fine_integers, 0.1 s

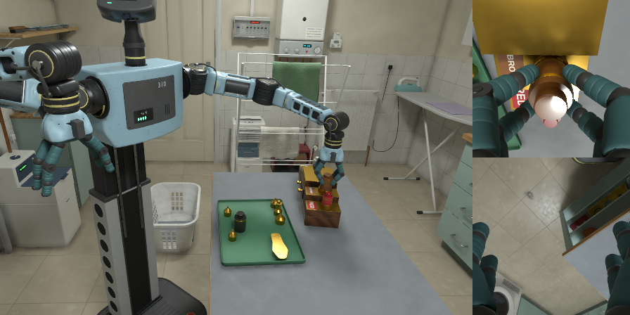R 327 -372 393, 0 0 -100, 0 100 0, 112, tips 19 -66 131, 19 66 131, -19 66 131, -19 -66 131. L 564 418 147, 0 0 -100, 85 52 0, 20, tips 19 18 130, 19 -19 130, -19 -18 130, -19 18 131. Base. Camera 936 -655 707, -54 74 -41, 80 60 4
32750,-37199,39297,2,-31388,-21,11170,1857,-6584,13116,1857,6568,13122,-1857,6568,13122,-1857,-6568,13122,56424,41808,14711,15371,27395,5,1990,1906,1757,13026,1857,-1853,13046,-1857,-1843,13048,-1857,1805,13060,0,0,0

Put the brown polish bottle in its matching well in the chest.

32737,-37201,39301,2,-31398,-22,11170,1857,-6583,13116,1857,6567,13122,-1857,6567,13122,-1857,-6567,13122,56439,41780,14137,15376,27377,27,534,1870,822,12684,1857,-424,12485,-1857,-330,12463,-1857,319,12495,-3,-2,0
